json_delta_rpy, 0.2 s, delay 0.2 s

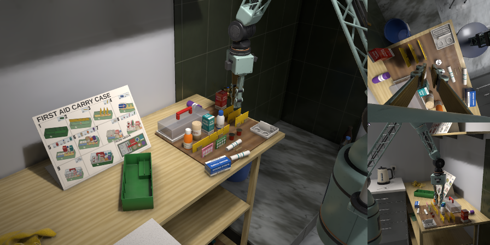R 657 -55 164, 0 -2 -100, -87 50 -1, 18. Camera -123 1015 847, 62 -58 -52, -69 -73 0

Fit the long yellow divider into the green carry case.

{"arm": {"position": {"x": 0.3, "y": 51.6, "z": -15.6}, "rotation": {"roll": 0.1, "pitch": 0.0, "yaw": 9.8}}}
